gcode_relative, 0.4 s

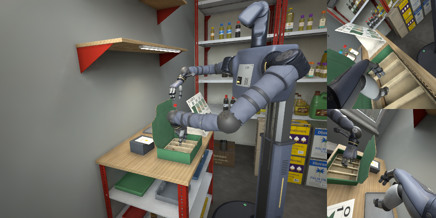R 397 -395 288, 6 9 -99, 87 48 9, 46, tips 15 16 124, 24 77 125, 6 77 125, -10 40 66, -21 39 59. L 435 -119 71, 4 -9 -99, 59 80 -5, 34, tips 15 -22 124, 23 -70 125, 6 -71 125, -10 -42 59, -22 -41 53. Base. Camera 685 857 536, -14 -96 -25, -99 16 -5

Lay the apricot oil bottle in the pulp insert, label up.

T1 G91 G1 X30.3 Y-106.7 Z-19.2 A-0.7 B3.1 C-14.2 S45.6
T2 G91 G1 X-6.9 Y33.1 Z22.7 A-16.9 B-13.5 C4.6 S35.3
T2 M100 (ring) 0.1 0.6 3.6
T2 M100 (little) -0.2 0.3 2.7
